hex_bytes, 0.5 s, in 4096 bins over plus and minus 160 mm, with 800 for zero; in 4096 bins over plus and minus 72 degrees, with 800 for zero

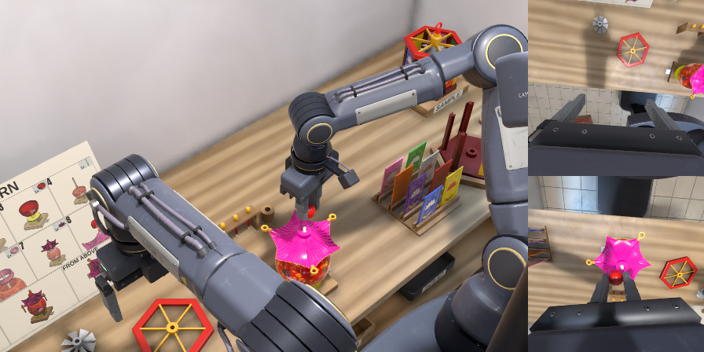R 74 926 805, 1 100 1, -66 1 -76, 25. L -177 819 553, 0 100 0, 77 0 64, 110. Base. Camera 1160, -1 72 69, 100 1 0

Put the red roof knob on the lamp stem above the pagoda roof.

8218888397FB7F47CCDE7800800800800800800000800800800
